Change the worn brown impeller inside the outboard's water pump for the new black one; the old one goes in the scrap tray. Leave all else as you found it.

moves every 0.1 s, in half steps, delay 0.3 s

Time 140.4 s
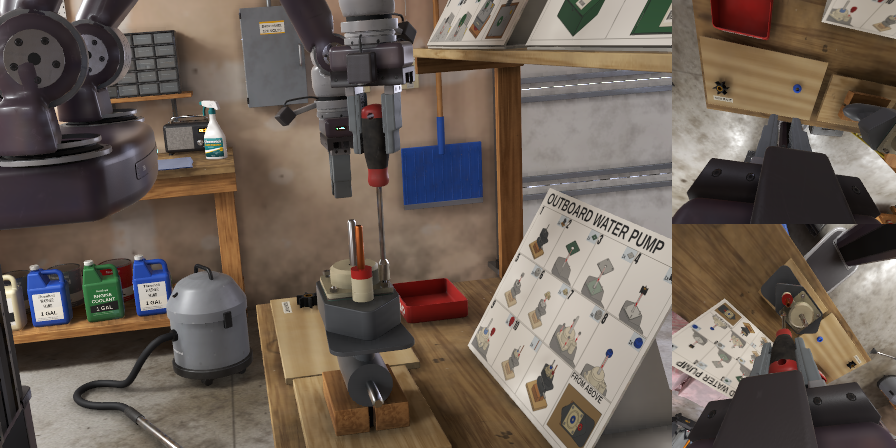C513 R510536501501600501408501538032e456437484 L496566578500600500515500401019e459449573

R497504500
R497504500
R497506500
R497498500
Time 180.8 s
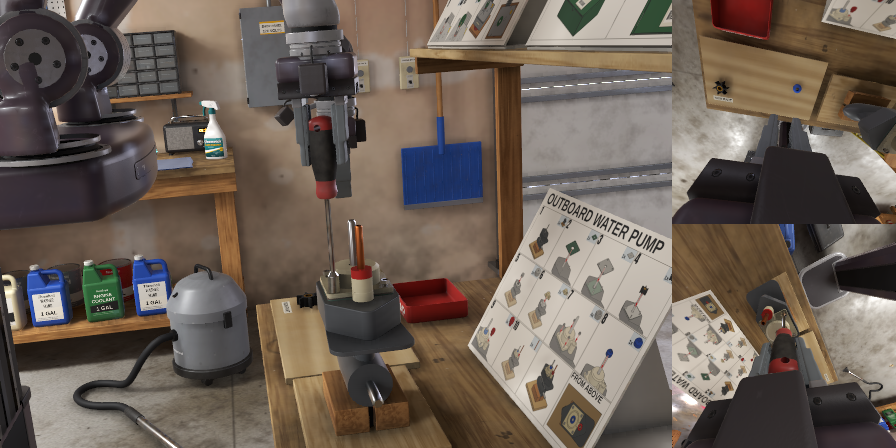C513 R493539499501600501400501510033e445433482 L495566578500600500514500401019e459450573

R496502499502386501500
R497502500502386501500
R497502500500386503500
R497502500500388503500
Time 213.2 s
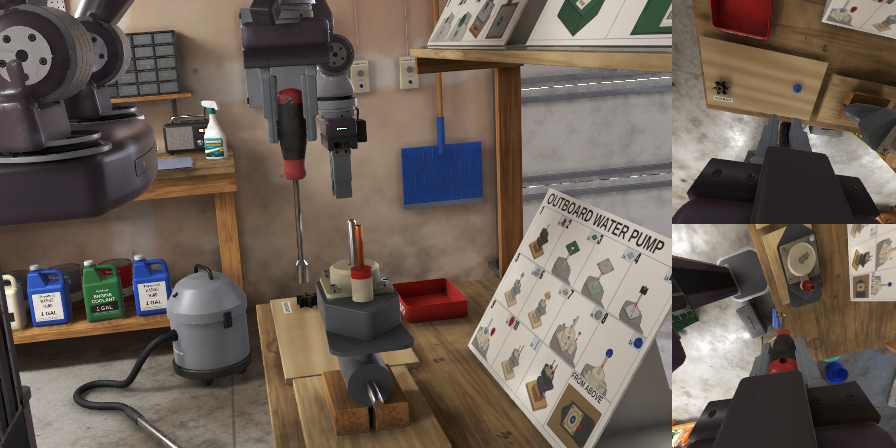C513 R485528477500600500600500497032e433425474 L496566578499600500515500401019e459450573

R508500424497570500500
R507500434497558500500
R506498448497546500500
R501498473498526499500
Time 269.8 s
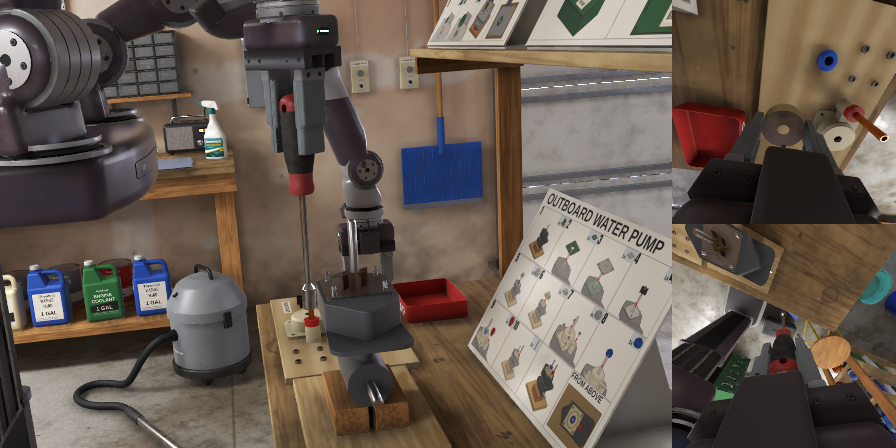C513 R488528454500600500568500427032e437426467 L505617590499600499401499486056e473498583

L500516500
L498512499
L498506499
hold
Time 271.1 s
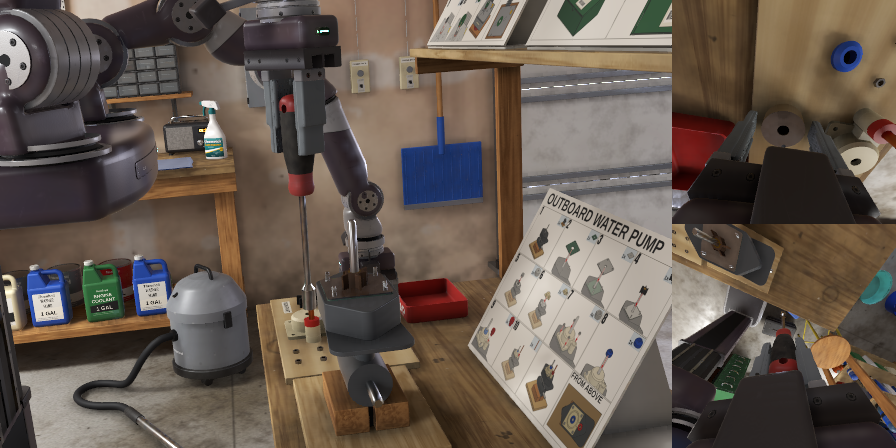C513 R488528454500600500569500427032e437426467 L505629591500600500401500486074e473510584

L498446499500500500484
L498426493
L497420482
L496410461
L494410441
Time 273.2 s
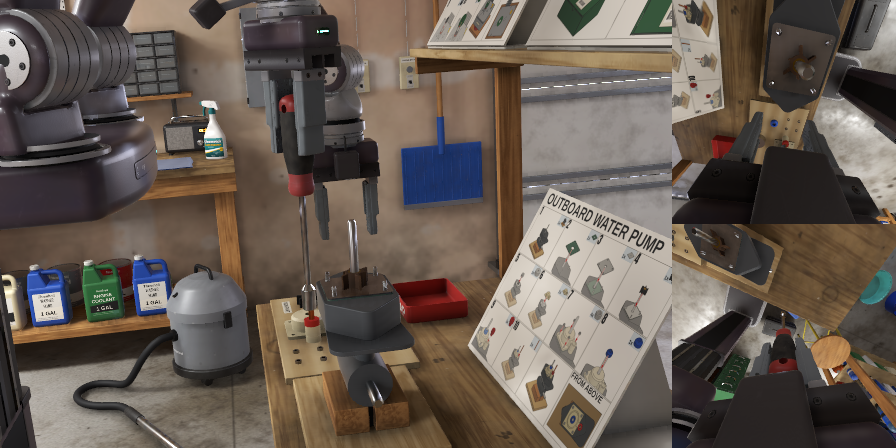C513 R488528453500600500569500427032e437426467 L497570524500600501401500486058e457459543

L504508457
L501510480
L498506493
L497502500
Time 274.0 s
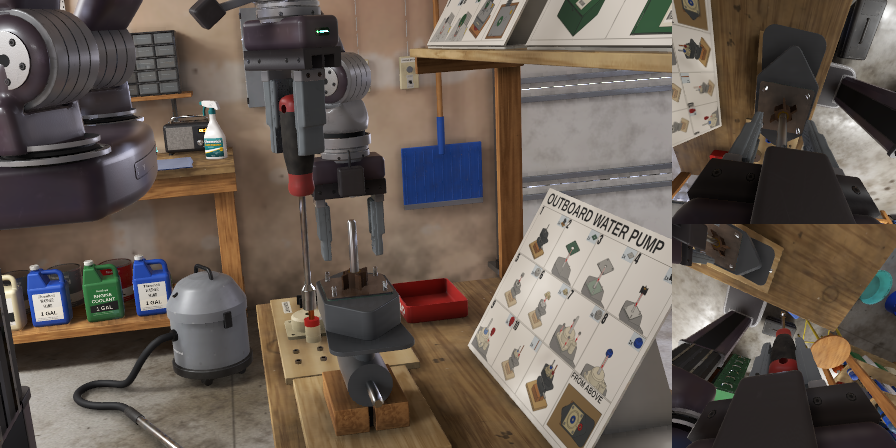C513 R488528453500600500569500427032e437426467 L498572507500600500401500486058e458465532

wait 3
L499500502500480500500
L499502502500460500500
L497504500498448499500
L497504500498442499500
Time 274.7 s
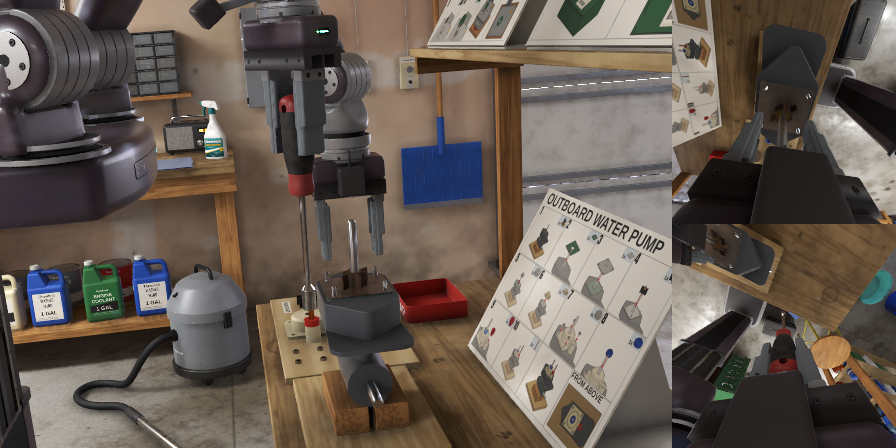C513 R488528453500600500568500427032e437426467 L498572507500600500401500484058e458465532

L499504502500440500500
L497508503500442500500
L497518503500460500500
L499526502500480500500
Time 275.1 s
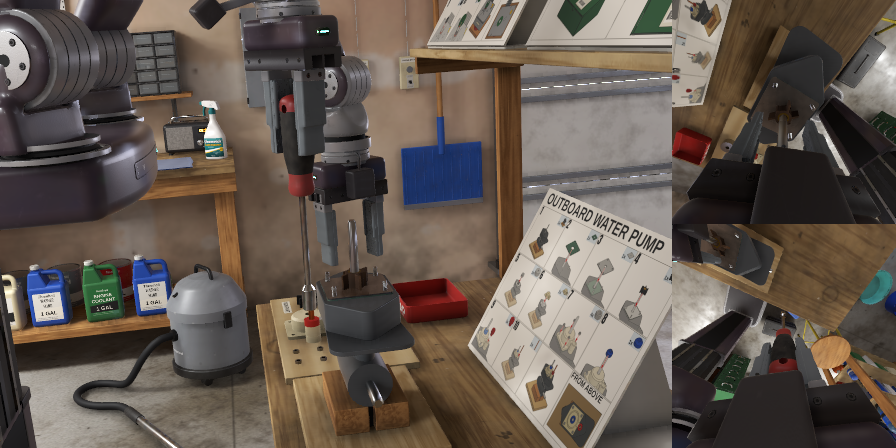C513 R488528453500600500569500427032e437426467 L499574507500600500415500447058e458465532

L499526502
L496518502498498499460
L496508502498500499460
L496502502500500500460
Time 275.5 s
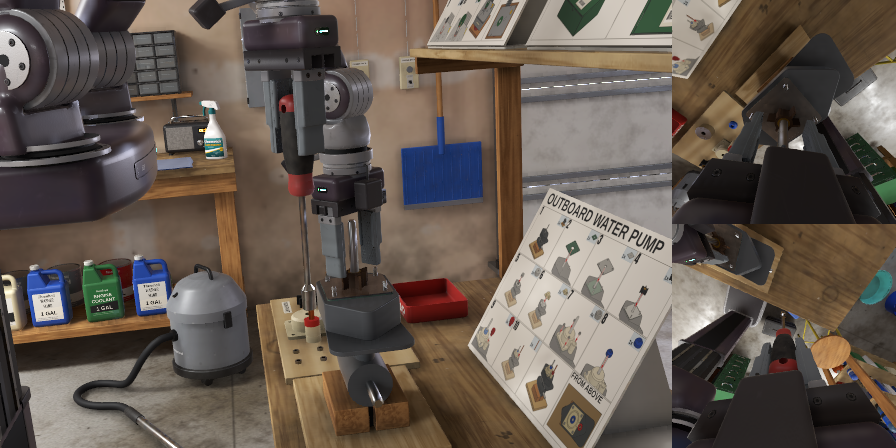C513 R488528453500600500569500427032e437426467 L499578507500600501431500428058e459468531

L497500503500500500490
L497500503500500500490
L497500503500500500490
hold
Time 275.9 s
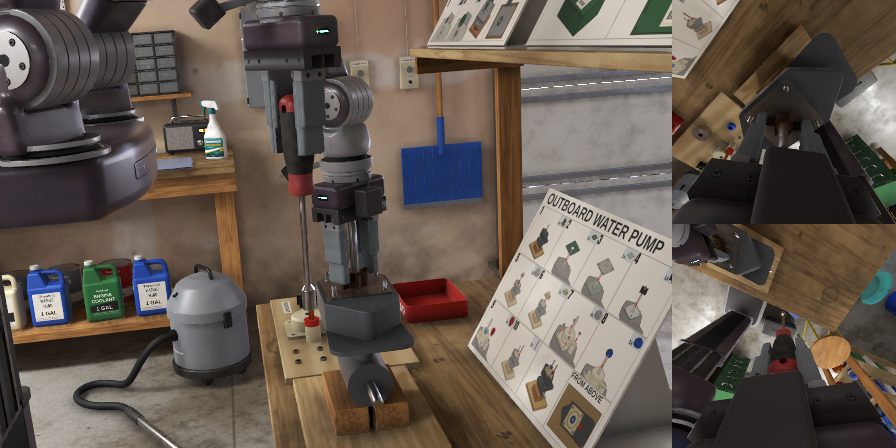C513 R488528453500600500569500427032e437426467 L499580507500600500431500427047e460470531

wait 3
L496478502
L496456502
L496438502
L496434502
L496432502
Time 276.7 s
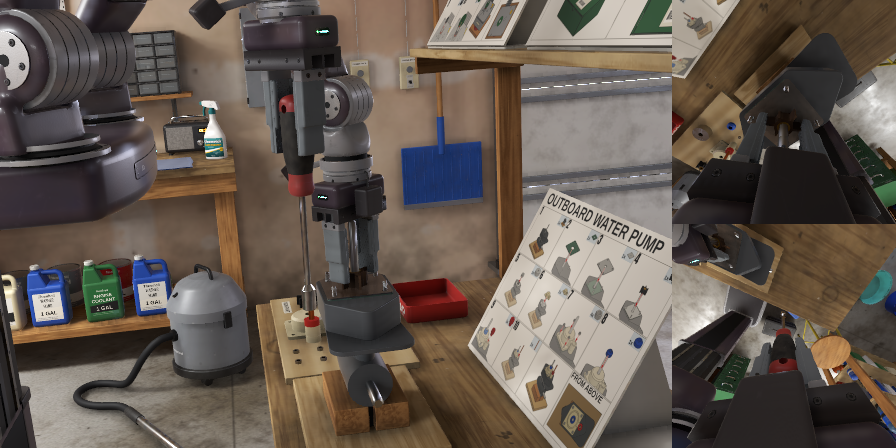C513 R488528453499600500569500427032e437426467 L499579507500600500431500427047e459469531

L497434503
L498436506
L501440514498498499500
L513464547500490497500
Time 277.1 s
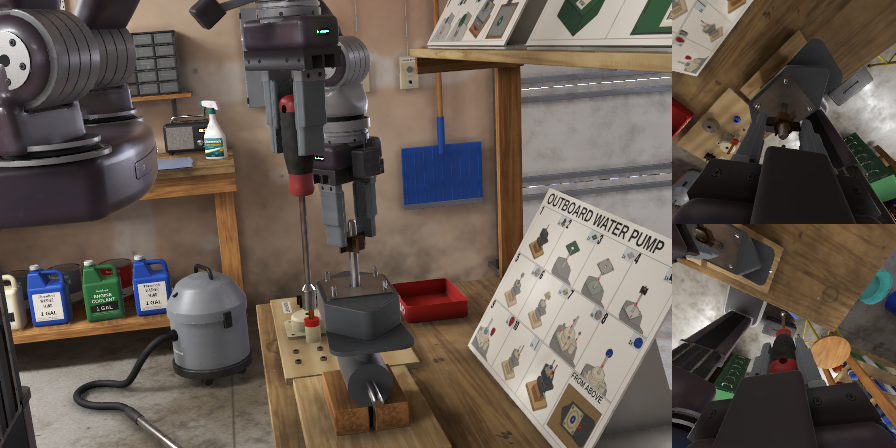C513 R488528453499600500569500427032e437426467 L499565507500600500431500427047e455460534

L527488578501484496500
L536506599499480494500
L538510606501478493500
L537514607501476493500
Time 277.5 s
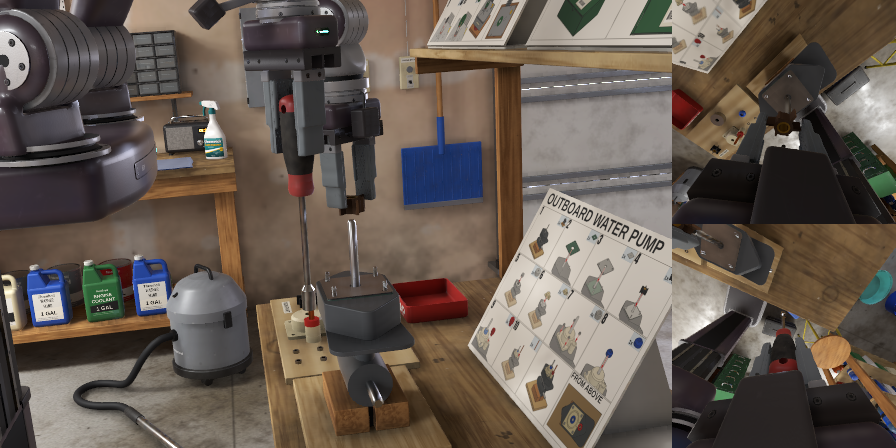C513 R488528453500600500569500427032e437426467 L500554511501600500433501425047e453453538

L537514607502478491500
L535516606502478491500
L534518607502476491500
L532524606500476490500
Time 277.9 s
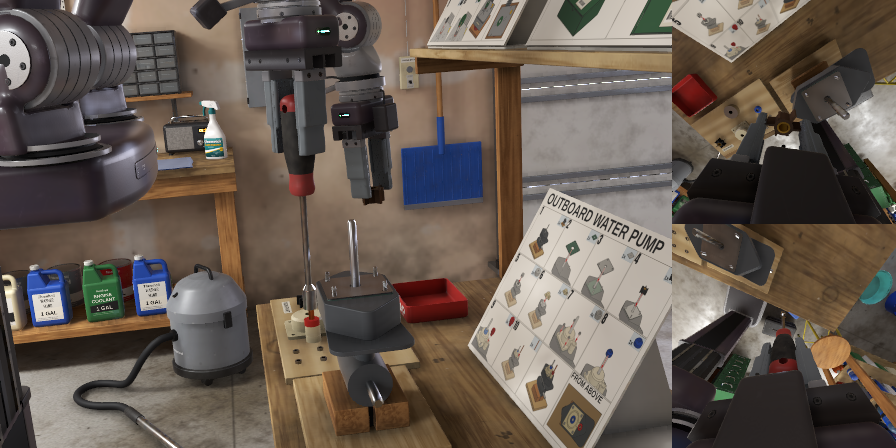C513 R488528453499600500569500427032e437426467 L508556532505600500446502416047e456453548

L531530605500476490500
Re500498500 L528536605502476491500e518536551
L524544604502476491500
L522548600502476491500
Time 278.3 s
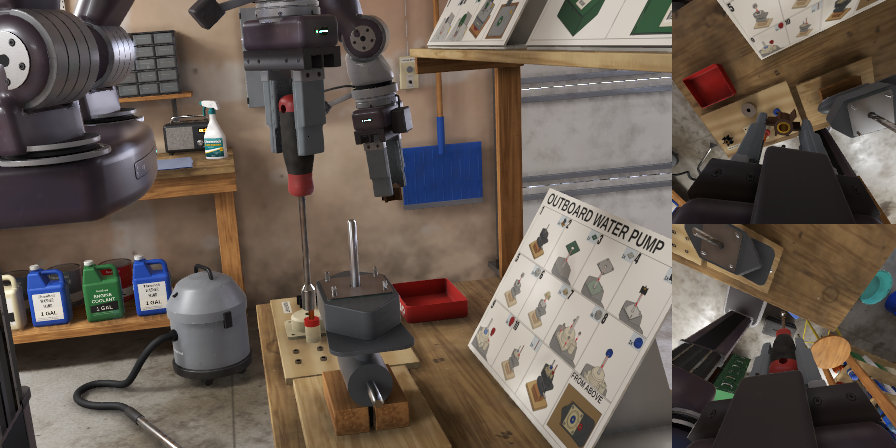C513 R488528453500600500568500427032e437426467 L516561554510599501461505408047e460455559

L517554599500476490500
L516556598500478490500
L514558597502478491500
L516558595501476493500
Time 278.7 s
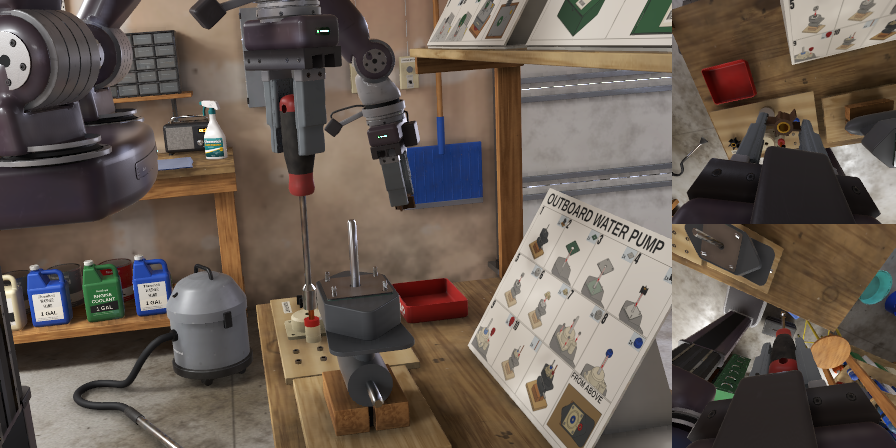C513 R488528453500600500569500427032e437426467 L521570575515599503477506403047e464463570

L516560595502476491500
L516560595502478491500
L512558593502478491500
L513558585500478490500
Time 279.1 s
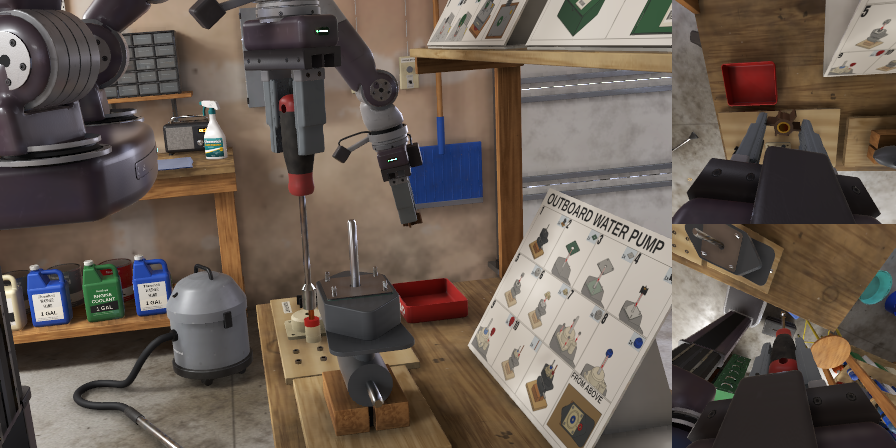C513 R488528454500600500569500427032e437426467 L525582595519598505494507400047e468474581

L510560573502482491500
L505560545502490494500
L501556518
L499542502501498498500
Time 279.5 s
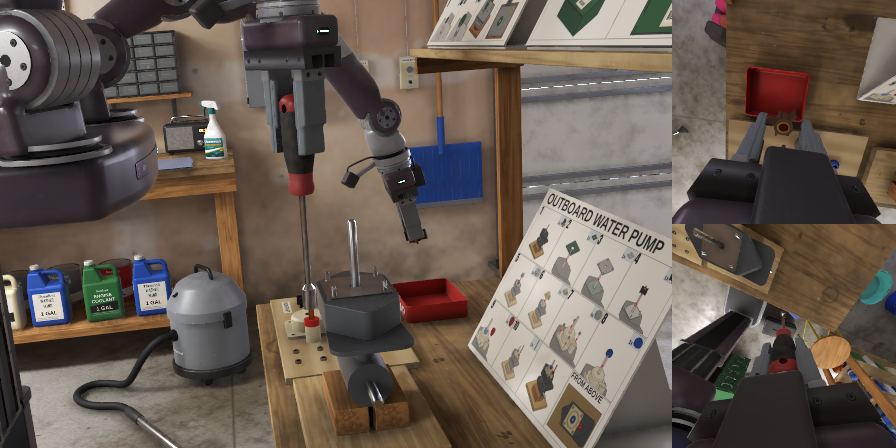C513 R488528454500600500569500427032e437426467 L529595614523597509510506401047e471489592

L500524497
L500510497
hold
hold
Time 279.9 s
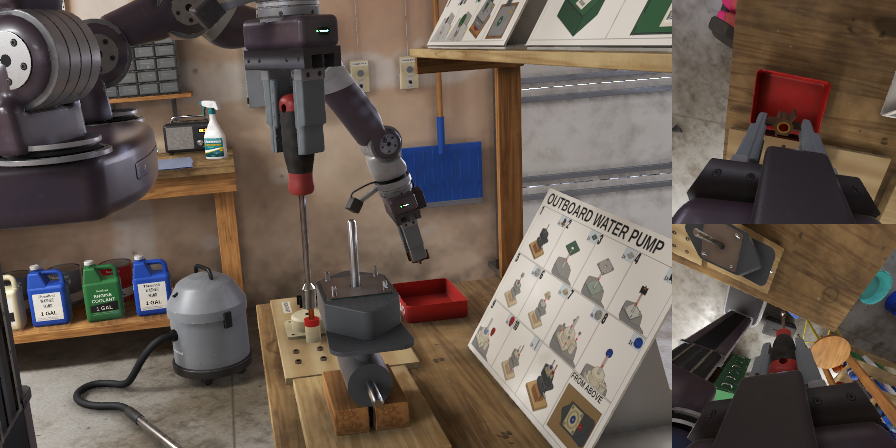C513 R488528454500600500569500427032e437426467 L529607620524596510515507401047e471501595

hold
hold
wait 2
L497498497
hold
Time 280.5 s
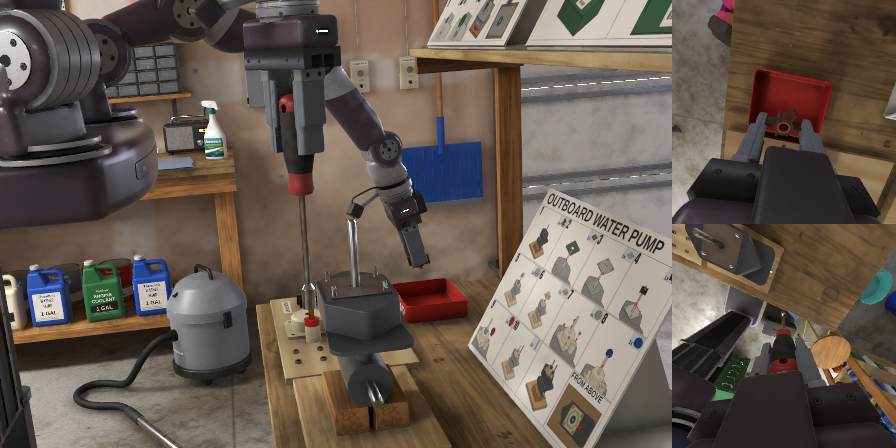C513 R488528454500600500569500427032e437426467 L530608620525596511516507401047e471502595

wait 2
L499514494
L500530490499500502500
L502544488
L500548490
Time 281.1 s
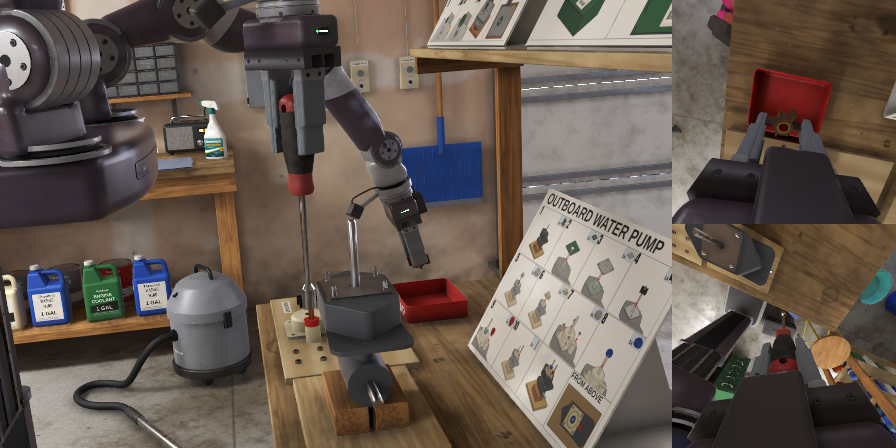C513 R488528454500600500569500427032e437426467 L530608620525596511516507401047e471502595

L499550494498500499500
L497546497
L497538500
L497528500
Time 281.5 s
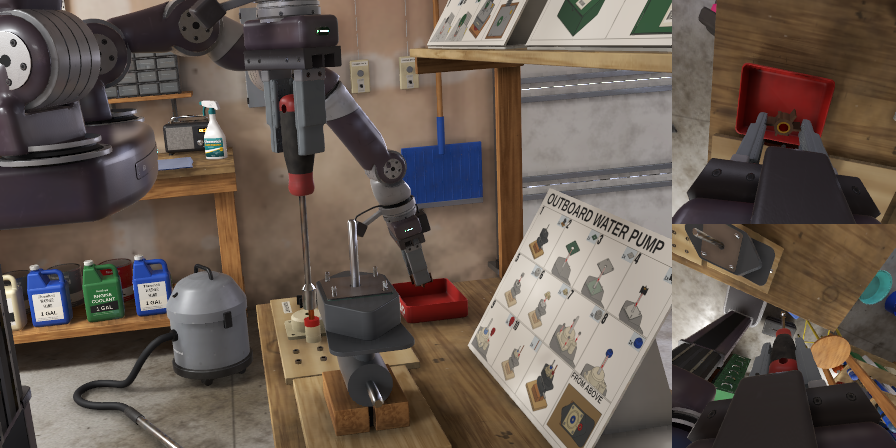C513 R488528454500600500569500427032e437426467 L530618617523597510515506401047e472511594

L497516500
hold
hold
hold
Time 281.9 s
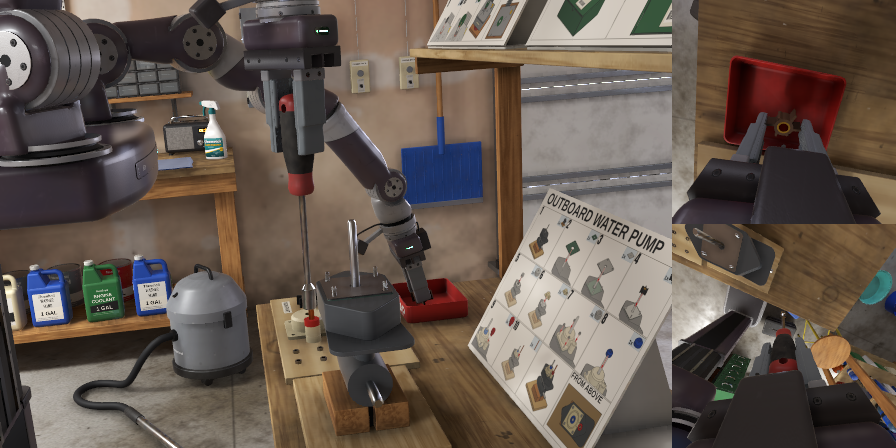C513 R488528454500600500568500427032e437426467 L530626617524597509515506401047e471521594

L498500499
L498504499
L497506500
L497506500
L498504499
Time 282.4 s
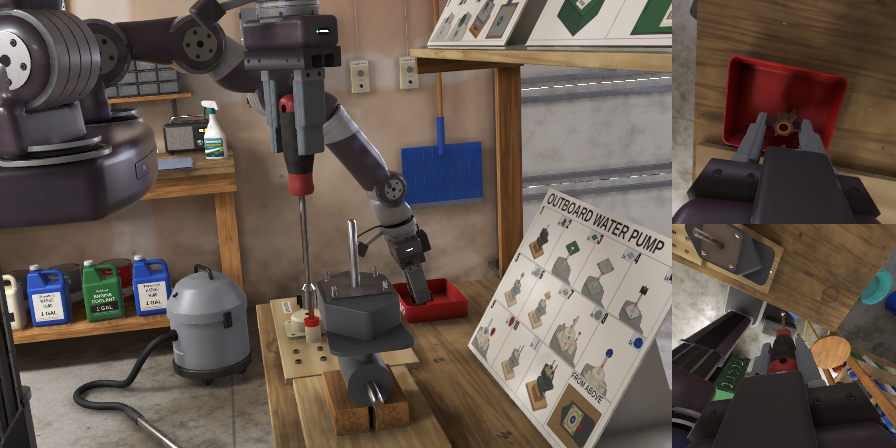C513 R488528454500600500569500427032e437426467 L530627617524597509515506401047e471522594

L498504499
L497504500
L497504500
L498498499
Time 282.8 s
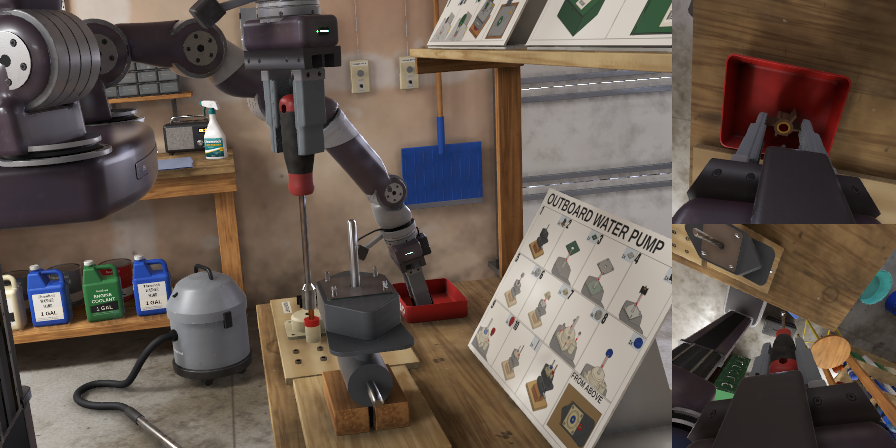C513 R488528454500600500569500427032e437426467 L530628617524597509515506401047e471524594

hold
L497498500
hold
hold
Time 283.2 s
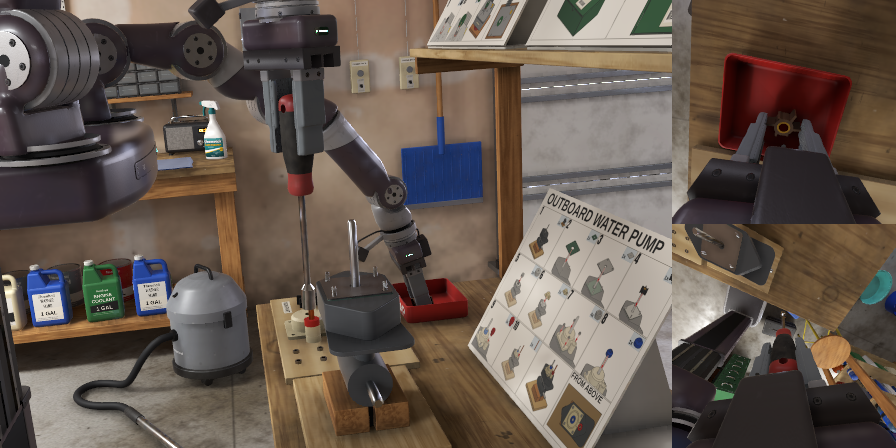C513 R488528453500600500568500427032e437426467 L530629617524597509515506401047e470525593

hold
L497498500500500500513
hold
hold
hold
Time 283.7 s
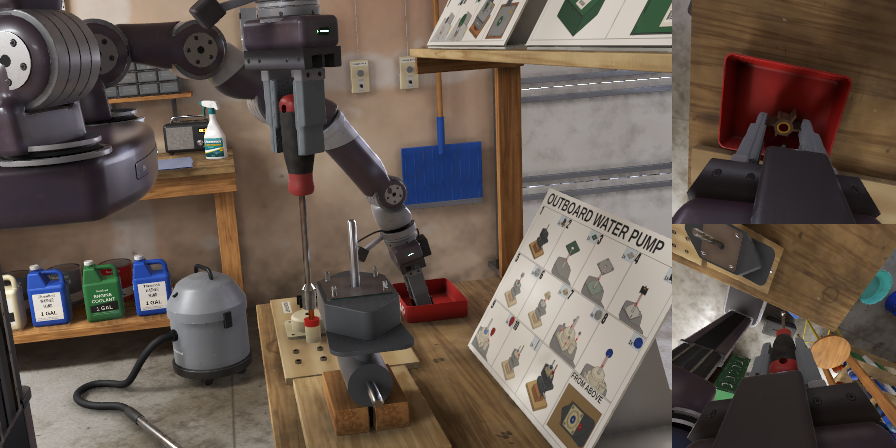C513 R488528454500600500569500427032e437426467 L530629617524597509515506401047e470524594

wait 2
L498474499
L497448497
L494428501502504501500
L486424501500510503500
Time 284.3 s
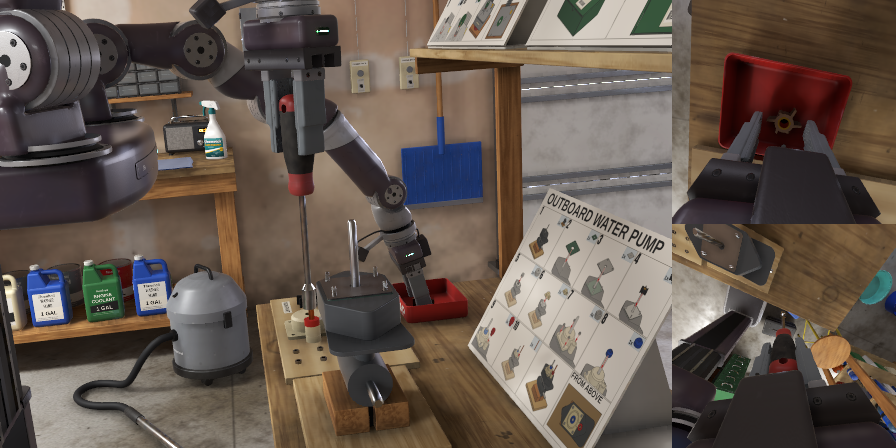C513 R488528454500600500569500427032e437426467 L530629618524597509515506401060e470525594

L464440507502528507500
L439464512502548510500
L421486515504560511500
L414496518506566512500
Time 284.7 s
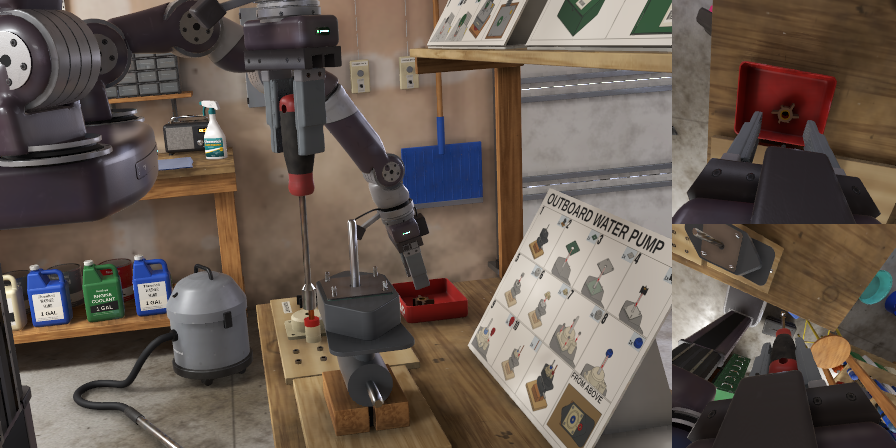C513 R488528454499600500569500427032e437426467 L529616618524597509512506401060e472510595

L411502518506570512500
L411502518504570514500
L409504517504568514500
L411502518506568512500
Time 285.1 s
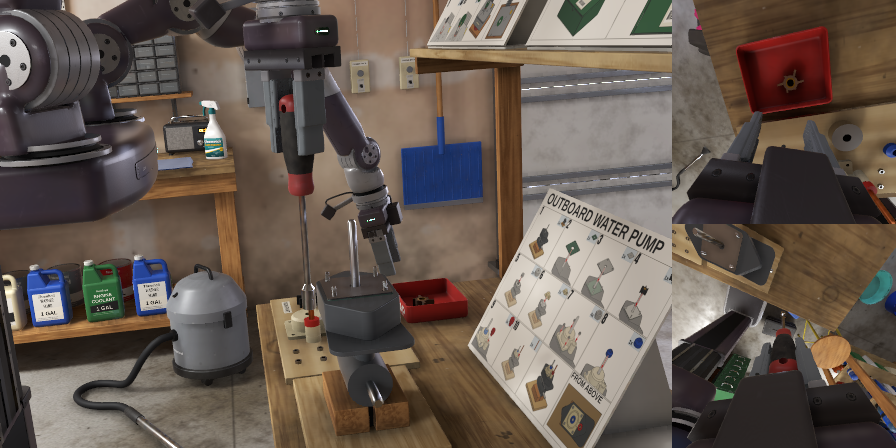C513 R488528454499600500568500427032e437426467 L515612620520598503472509404060e467500600

L411502518506568512500
L411502518507568513500
L410504519507570513500
L415504519506566512500
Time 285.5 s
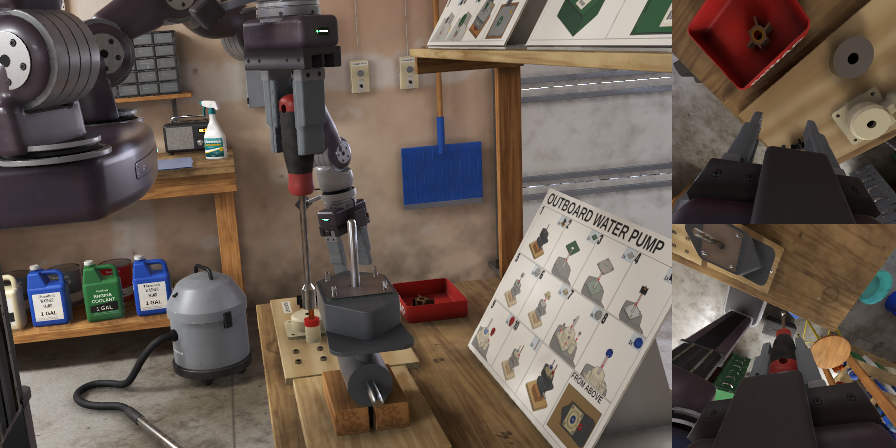C513 R488528454499600500569500427032e437426467 L497613624512599499429508430060e460496605

L436516512504548511500
L461530507502528507500
L482530503502514504500
L493522502502504501500
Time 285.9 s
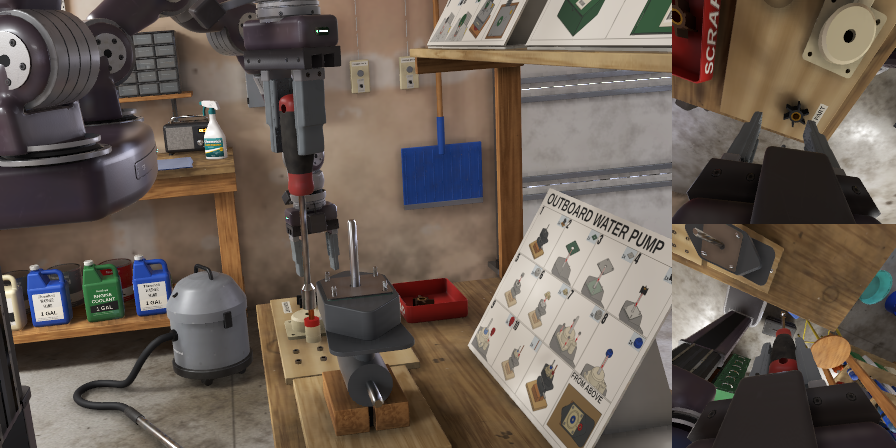C513 R488528454500600500569500427032e437426467 L479614628503600499404503472060e454494610

L497510500
hold
hold
hold
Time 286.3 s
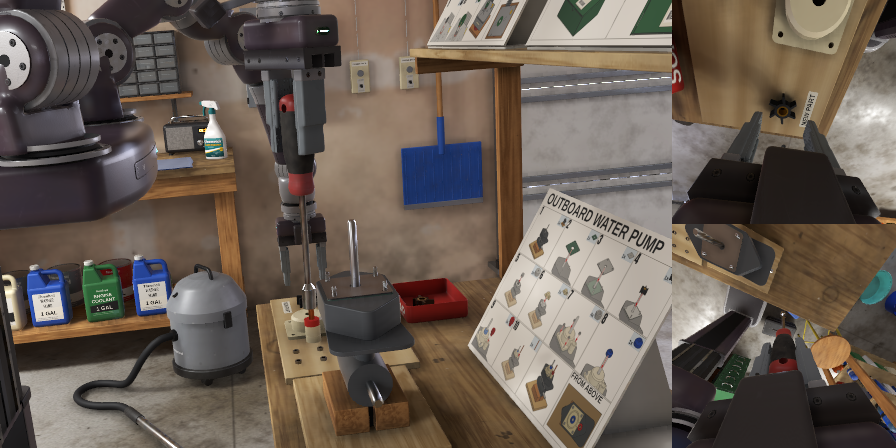C513 R488528454500600500568500427032e437426467 L474620630500600500401500486060e453499611

L501504496500522500500
L505512491500544500500
L503522490500544500500
L501532493500532500500
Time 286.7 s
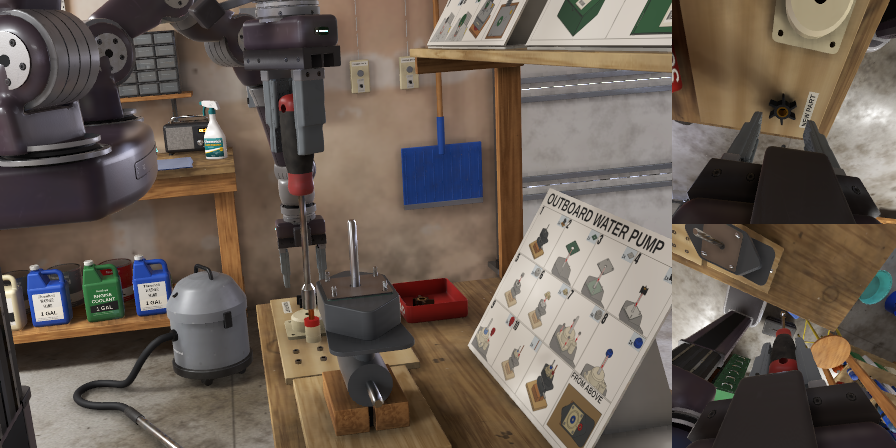C513 R488528454500600500569500427032e437426467 L474620630500600500401500485060e453499611

L500530497501518498500
L498520499501506498492
L498508499
hold
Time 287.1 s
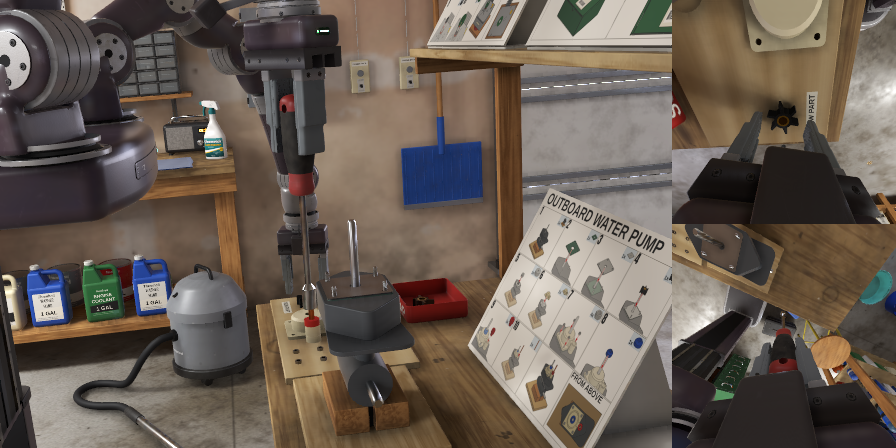C513 R488528454500600500569500427032e437426467 L475625628499600500401499513060e454504611

L498498499
L498498499500500500496
hold
L498498499500500500497
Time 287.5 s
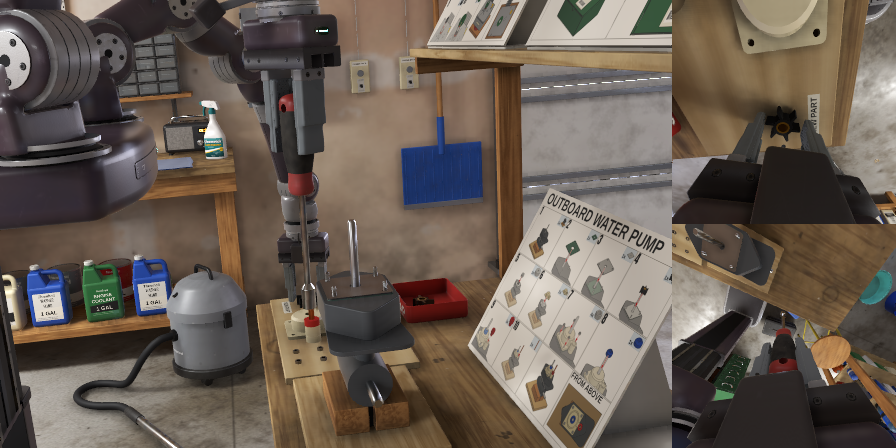C513 R488528454500600500568500427032e437426467 L475628628500600500401500516052e454506611

hold
hold
hold
hold
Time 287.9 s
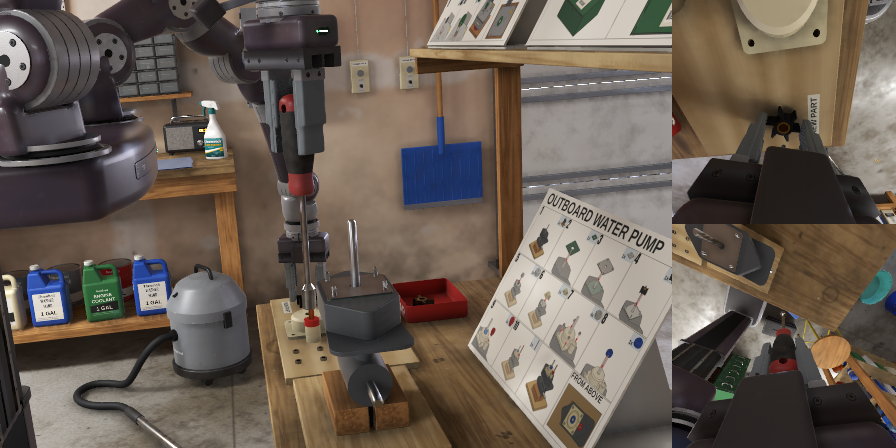C513 R488528454500600500569500427032e437426467 L475628628500600500401500516047e454506611

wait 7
L498474499
L500446497
L501420486500498500500
L504408470
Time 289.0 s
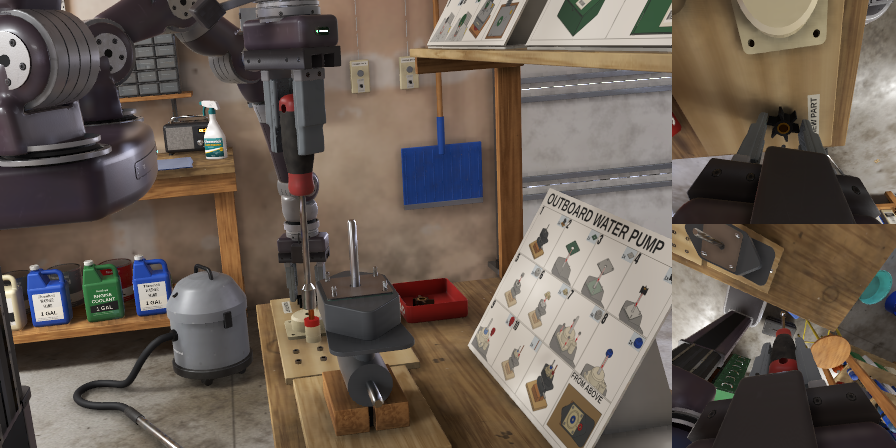C513 R488528454500600500569500427032e437426467 L475628628500600500401500516046e454506611

L507410444500496500500
L512420422499494502500
L515428412499492502500
L516430407497492500500
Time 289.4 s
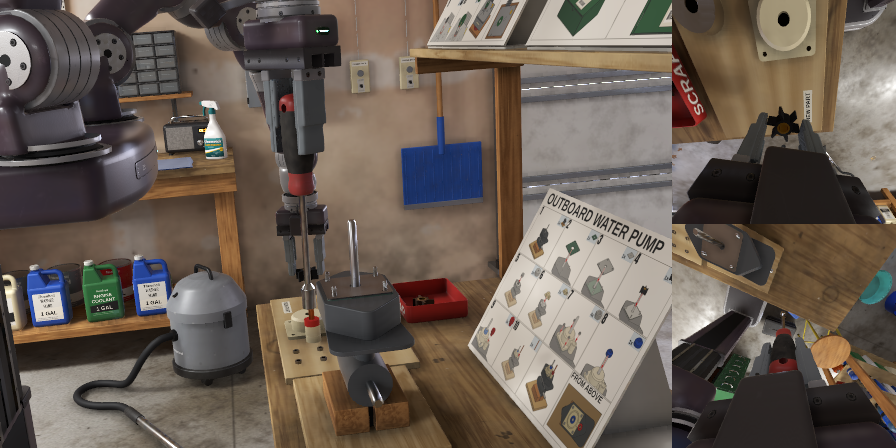C513 R488528454499600500568500427032e437426467 L476611624500600501401500515046e454492608

L513432408497492500500
L515432409497492500500
L515432409497494500500
L515430409497494500500
